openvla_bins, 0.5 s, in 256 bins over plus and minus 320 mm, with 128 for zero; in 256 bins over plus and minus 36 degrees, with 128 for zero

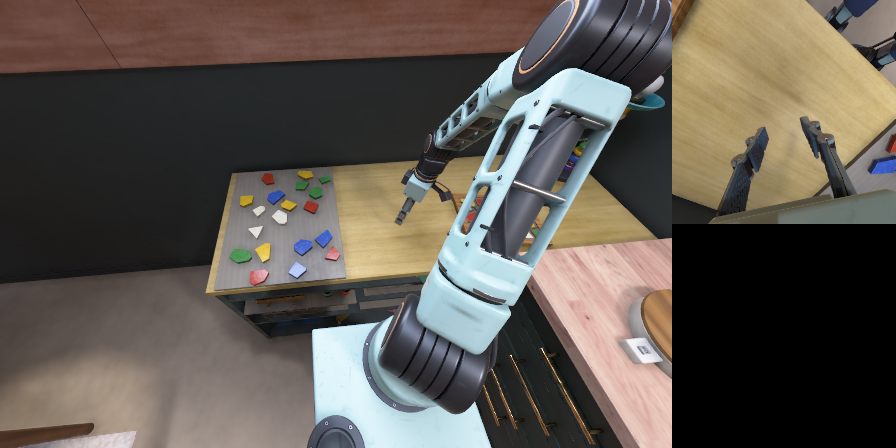R 233 -36 813, -9 55 83, -56 66 -50, 58. Base. Head -6 54. Camera 1540, 0 -58 -81

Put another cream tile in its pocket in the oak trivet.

74 123 131 125 141 138 107 128 128 128 128 128
